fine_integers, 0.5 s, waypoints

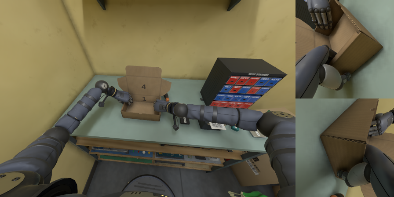R 584 -22 32, 76 -3 -65, -2 100 -7, 3, tips 19 38 123, 21 56 124, 4 56 124, -12 55 121, -28 55 110. L 582 219 21, 28 -2 -96, 1 100 -2, 4, tips 15 -38 122, 20 -57 123, 4 -57 124, -12 -58 120, -28 -59 110. Base. Head 7 46. Camera 129 10 571, 69 8 -72, 12 -99 0
58378,-2220,3204,-618,22811,-698,277,1918,3832,12346,2076,5648,12382,370,5571,12417,-1229,5531,12067,-2768,5507,10962,58183,21877,2075,93,28554,-284,379,1507,-3848,12197,2049,-5716,12333,357,-5737,12398,-1232,-5808,12047,-2778,-5948,10959,0,0,0,1196,7999

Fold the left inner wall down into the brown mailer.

58451,-2193,2914,-575,22832,-651,0,2451,7579,10148,1963,3710,11449,476,4358,11809,-1143,5324,11961,-2761,5502,10962,58087,21583,2013,131,25829,-12,0,1723,-5399,11635,2083,-5067,12156,426,-5103,12207,-1213,-5651,11946,-2741,-5802,10960,-1,0,-4,1202,7998
